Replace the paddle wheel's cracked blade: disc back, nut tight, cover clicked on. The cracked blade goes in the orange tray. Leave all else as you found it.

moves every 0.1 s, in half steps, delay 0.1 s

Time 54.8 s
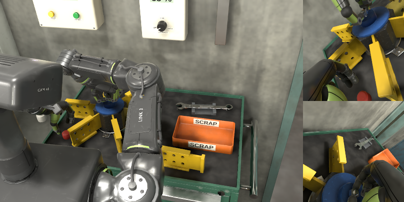C538 R454675477500600500597500525003t518533606i518560607m506543570r491540562l479539556e491621427 L414687462500600500460501408042t515482624i524424625m506425625r490460566l478461559e328632428

Rt500504498i501494497m500500497l500500498
Rt500503499i500495498m500500497r500500497l500500498
R500496496t500501499i501497499m500500497l500500498
Rm500501498r499501499l500501499
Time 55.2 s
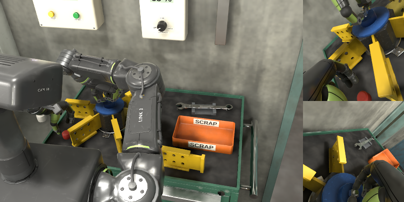C538 R454675477500600500597500525004t518533606i518560608m506543566r491540559l479540553e491621427 L414687462500600500460501408042t515482624i524424625m506425625r490460566l478461559e328632428

Rt500500499i501498499m500501501r499502500l500501500
Ri500498499m500500503r499501502l500500502
R501498498500482500500t500499500m500500504r500500503l500499503
R501496498500442500500t500501500i500497499m500500503r500500503e542470490
R503496497500408500500t500502499i501495498r500500501
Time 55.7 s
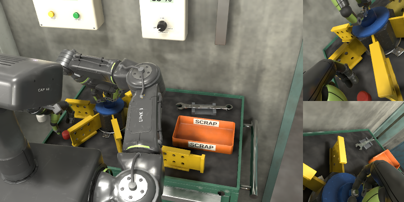C538 R454675477500600500596500529006t518532606i518562608m506544567r490541560l478540554e492621427 L414687462500600500460501408042t515482624i524424625m506425625r490460566l478461559e328632428

R503498497500396500500t500503498i501494497m500500499r500501499l501501499
R503498499500394500500t500502499m500500497r500501498l501501498
R503496499501394498500i501495498r500501498
R501496498501392498500r500501498e588512468
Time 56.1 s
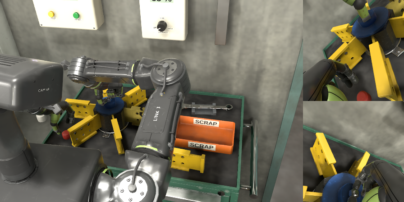C538 R454675478500600500552500585005t518532606i518561608m506544567r490542560l479541554e510617422 L414687461500600500460501408042t515482624i524424625m506425625r490460566l478461559e328632428

R501498498500394500500i501496498l500500499
R501498498502398501500
R503498499502406501500t500501499i500497498
R503498499500414500500m500500501r500499501l500500501
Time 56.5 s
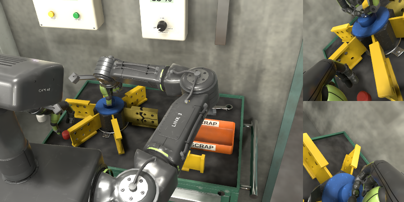C538 R454675478500600500476500597005t518533606i518561608m506544566r490542558l479541553e527621416 L414687462500600500460501408042t515482624i524424625m506425625r490460566l478461559e327632428

R501498498500418500500
R501498498500420500500i501496498
R500498500500418500500t500502499i501495498
R501498498501412498500m500500499e465554526
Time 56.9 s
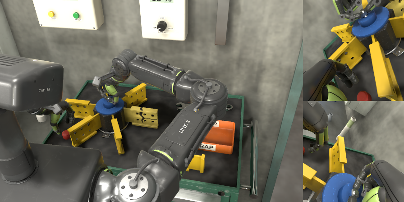C538 R454674478500600500424500565005t518533606i518561608m506544567r490541559l478541554e531628415 L414687462500600500460501408042t515482624i524424625m506425625r490460566l478461559e327632428

R501500498501404498500r500501499l500500499
R501502498500398500500
R501500498500400500500t500501500i501497499
R500500496500430500500i500499500r500499500
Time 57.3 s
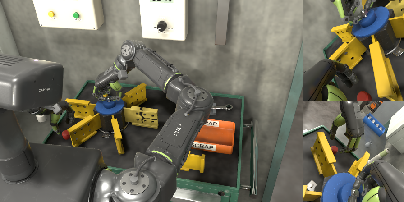C538 R454674479500600500400500501005t518533606i518561608m506544566r490542559l478541553e520637421 L414687462500600500460501408042t515482624i524424625m506425625r490460566l478461559e328632428

Rt500499500i500501500r500499501l500500501
R505500498503530499500t500497501i500503500e533496490
R505500498503578499500t499496500i499505500
R506496496502596501500
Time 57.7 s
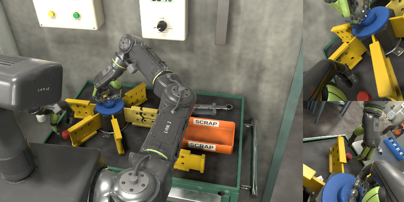C538 R453674479500600500402500480007t518531606i518562608m506544566r490541559l478541554e514637424 L414687462500600500460501408042t515482624i524424625m506425625r490460566l478461559e328632428

R504496495501596503500m500500502r500500502l501500501
R502496496501592503500m500500505r500499503l501499503e549468471
R501496498501586503500m500500506r500498503l501499504
R501496498501582503500m500500505r500499503l500498503
